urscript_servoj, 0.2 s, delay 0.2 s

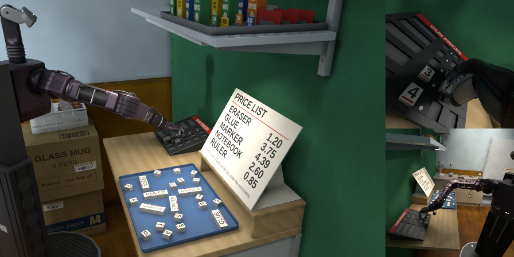R joints 50 77 -81 98 15 -54 100, 484 -470 49, 20 -15 -97, 73 -64 25, 25, tips 13 21 104, 20 58 105, 5 58 105, -9 36 47, -18 35 43. Torso joints 692. Base. Camera -780 -1254 758, 80 44 -40, 49 -87 1
servoj([0.8798, 1.3354, -1.4060, 1.7088, 0.2654, -0.9462, 1.7413])
rq_move(177)
set_thumb([0.013, 0.021, 0.104])
set_index([0.020, 0.058, 0.105])
set_middle([0.005, 0.058, 0.105])
set_ring([-0.009, 0.036, 0.047])
set_little([-0.018, 0.035, 0.043])
set_torso([0.692])
set_base([0.000, 0.000, 0.0000])

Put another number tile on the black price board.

servoj([0.8864, 1.3453, -1.4018, 1.7279, 0.2748, -0.9586, 1.7325])
rq_move(158)
set_thumb([0.013, 0.017, 0.104])
set_index([0.020, 0.059, 0.105])
set_middle([0.005, 0.060, 0.105])
set_ring([-0.009, 0.036, 0.046])
set_base([0.000, 0.000, 0.0002])
